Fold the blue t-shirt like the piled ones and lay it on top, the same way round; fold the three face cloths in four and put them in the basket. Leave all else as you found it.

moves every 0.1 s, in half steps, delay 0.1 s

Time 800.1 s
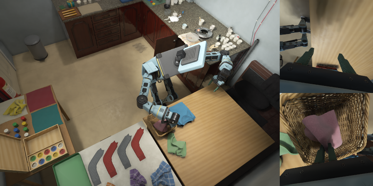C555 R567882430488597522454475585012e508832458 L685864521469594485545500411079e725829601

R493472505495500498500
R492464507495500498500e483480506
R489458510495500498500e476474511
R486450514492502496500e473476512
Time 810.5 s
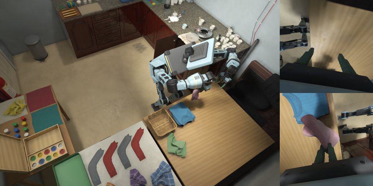C555 R644837490497600506453494588012e572799478 L705864531469594485545500411079e745829611

R545508473492500495500e534500511
R544510473492500495500
R541514472490500495500
R541514472490500495500
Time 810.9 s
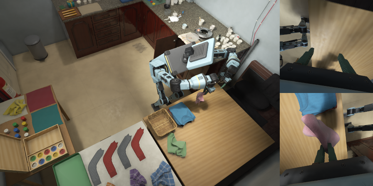C555 R654839485500600500452500588012e579800480 L705864531469594484545500411079e745829612

R539514473492500495500
R538514471492500495500
R536514470492500495500
R536516470490500495500
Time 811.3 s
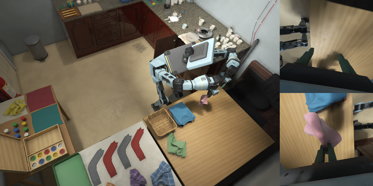C555 R663843479504600494453507588011e585802482 L705864531469594485545500411079e745829611

R535518468487500494500e519504510
R536522464486500492500e518506508
R534526460486500492500e519512506
R535532462486500492500
